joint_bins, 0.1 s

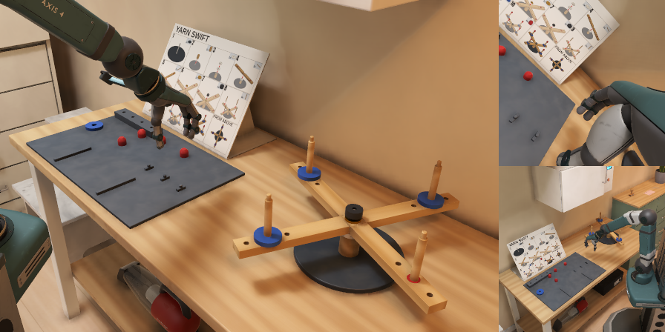R joints 40 -1 132 12 -1, 408 -270 165, 0 -1 -100, 78 -63 1, 62, tips 15 8 125, 23 85 125, 6 85 125. Torso joints 474. Base. Camera -559 -531 655, 87 9 -49, 11 -99 1

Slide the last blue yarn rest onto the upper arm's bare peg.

118 133 125 127 127 165 128 128 128 128 128 128 128 128 128 128 128 128 128
